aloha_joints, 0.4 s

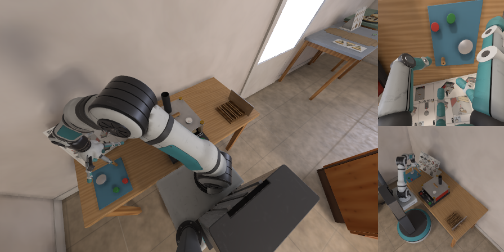R joints -47 32 96 0 52 15, 446 414 183, 0 -1 -100, 85 53 -1, 72, tips 0 -44 147, 112 -36 130, 26 36 147, -26 35 146, -112 -36 130. Torso joints 710. Base. Camera 2 151 844, 47 -30 -83, -53 -85 0
[-0.819, 0.565, 1.668, -0.003, 0.912, 0.261, 0.45, 0.000, -0.044, 0.147, 0.112, -0.036, 0.130, 0.026, 0.036, 0.147, -0.026, 0.035, 0.146, -0.112, -0.036, 0.130, 0.710, 0.000, 0.000, 0.000]

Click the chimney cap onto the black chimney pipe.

[-0.945, 0.762, 1.479, 0.003, 0.896, 0.417, 0.45, 0.000, -0.044, 0.147, 0.113, -0.037, 0.129, 0.026, 0.036, 0.147, -0.026, 0.035, 0.146, -0.113, -0.036, 0.129, 0.710, 0.000, 0.000, 0.000]
